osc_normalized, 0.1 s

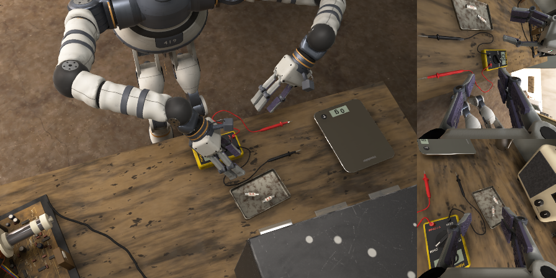R 567 54 113, 41 53 -74, 91 -34 26, 61. L 433 192 133, 23 -63 -74, -11 -77 63, 47. Camera 944 -151 1085, -43 15 -89, 30 95 1

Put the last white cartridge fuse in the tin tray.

[-0.061, -0.026, 0.027, 0.008, -0.003, 0.002, -0.06, 0.000, 0.000, 0.000, 0.000, 0.000, 0.000, 0.21]
